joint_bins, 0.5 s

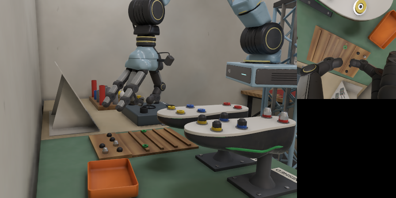R joints -23 35 19 109 -17 38 5, 558 387 158, 1 2 -100, 69 72 2, 18, tips 0 -22 158, 30 123 159, 0 19 160, -30 124 157. Torso joints 541. Camera 526 1162 316, 2 -98 -18, -100 -3 1

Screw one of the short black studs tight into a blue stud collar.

129 156 98 103 148 122 182 30 128 128 128 128 128 128 128 128 128 128 128 128 128
